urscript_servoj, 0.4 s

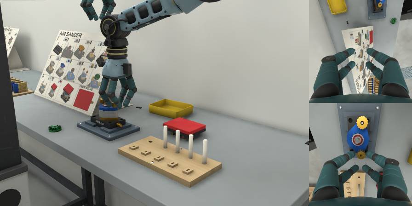R joints 70 24 -118 118 -125 69 -76, 256 -48 974, -1 0 -100, 100 3 -1, 24, tips 19 -19 131, 19 21 131, -19 12 128, -19 -12 128. L joints 103 60 -101 129 -85 87 -118, 373 191 1213, 0 0 -100, -99 10 0, 26, tips 19 21 131, 19 -21 131, -19 -21 131, -19 21 131. Torso joints 930. Base. Camera -324 -785 1258, 67 68 -29, 71 -71 -1
servoj([1.2178, 0.4152, -2.0608, 2.0633, -2.1798, 1.2107, -1.3268]) # right
rq_move(200) # right
set_thumb([0.019, -0.019, 0.131]) # right
set_index([0.019, 0.021, 0.131]) # right
set_middle([-0.019, 0.012, 0.128]) # right
set_ring([-0.019, -0.012, 0.128]) # right
servoj([1.7978, 1.0500, -1.7551, 2.2440, -1.4783, 1.5107, -2.0642]) # left
rq_move(195) # left
set_thumb([0.019, 0.021, 0.131]) # left
set_index([0.019, -0.021, 0.131]) # left
set_middle([-0.019, -0.021, 0.131]) # left
set_ring([-0.019, 0.021, 0.131]) # left
set_torso([0.930])
set_base([0.000, 0.000, 0.0000])

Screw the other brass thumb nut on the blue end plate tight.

servoj([1.4015, 0.2760, -2.1996, 2.0004, -2.0447, 1.0646, -2.3474]) # right
set_thumb([0.019, -0.020, 0.131]) # right
set_index([0.019, 0.020, 0.131]) # right
set_middle([-0.019, 0.019, 0.130]) # right
set_ring([-0.019, -0.019, 0.130]) # right
servoj([1.7980, 1.0510, -1.7549, 2.2450, -1.4779, 1.5107, -2.0643]) # left
set_index([0.019, -0.022, 0.131]) # left
set_middle([-0.019, -0.020, 0.131]) # left
set_ring([-0.019, 0.020, 0.131]) # left
